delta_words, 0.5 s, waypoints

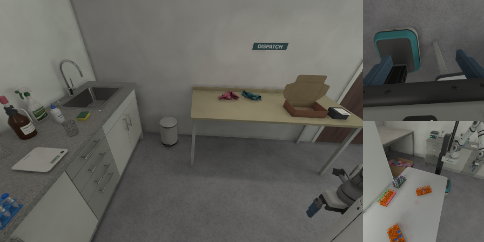R 535 610 265, 0 100 0, 98 0 -18, 110. Base. Camera 873, 0 57 82, 100 0 0

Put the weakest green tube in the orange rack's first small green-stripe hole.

R right 1 up 1 near 1 B553498439
